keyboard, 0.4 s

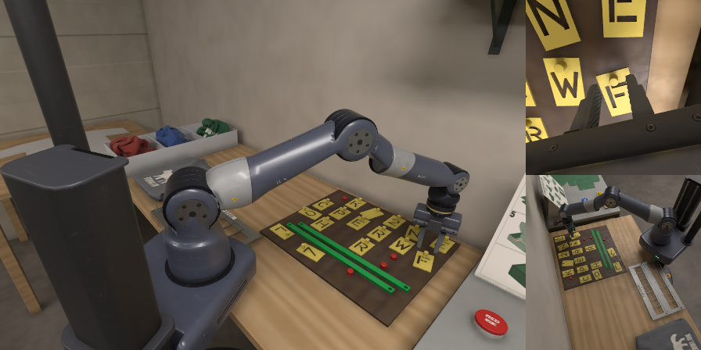R 480 577 678, -1 100 0, 83 0 -56, 33. Base. Camera 625, -1 45 89, 100 1 0

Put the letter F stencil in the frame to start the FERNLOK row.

> f12
